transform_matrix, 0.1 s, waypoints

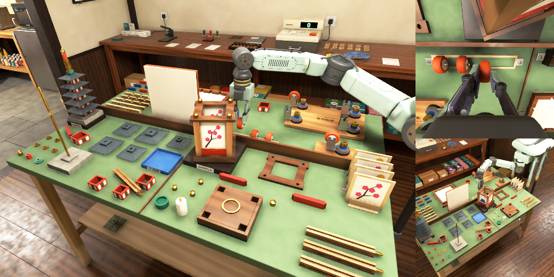R 822 -101 98, 1 0 -100, 99 -11 1, 20. Base. Camera 615 829 642, 30 -77 -56, -94 -33 -5
matrix: 0.112 0.994 0.006 0.822 0.994 -0.112 -0.002 -0.101 -0.001 0.006 -1.000 0.098; gripper: 0.020
base: 0.000 0.000 0.000

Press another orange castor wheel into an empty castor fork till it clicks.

matrix: 0.113 0.994 -0.002 0.809 0.994 -0.113 -0.006 -0.102 -0.006 -0.001 -1.000 0.137; gripper: 0.012
base: 0.000 0.000 0.001
